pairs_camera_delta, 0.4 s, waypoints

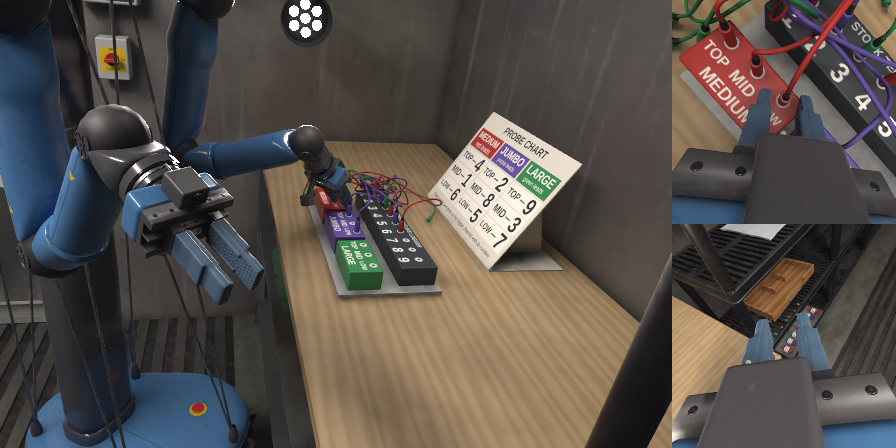R -96 53 488, 67 66 -35, -65 28 -71, 27. L 13 -63 1263, 33 48 81, 78 35 -52, 27. Base. Camera 581, 10 -89 -44

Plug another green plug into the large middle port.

R: position x=+0 y=+0 z=+0 | L: position x=-5 y=-37 z=-32 rotation rx=+0.1 ry=+0.0 rz=+0.0 | base forward=+0 left=-1 turn_left=+0.0
